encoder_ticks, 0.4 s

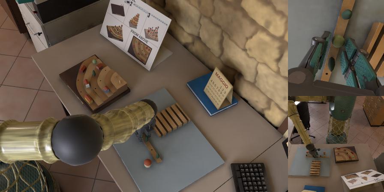R joints 116 39 26 97 -60 -39 -59, 751 -329 46, 0 13 -99, 100 0 0, 32. Torso joints 649. Base. Camera 427 -886 1217, 30 51 -81, 86 -51 0
3363,2490,2343,3150,1370,1604,1372,32,649,0,0,2048

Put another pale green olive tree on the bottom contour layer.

3363,2490,2343,3150,1370,1604,1372,0,649,0,0,2048
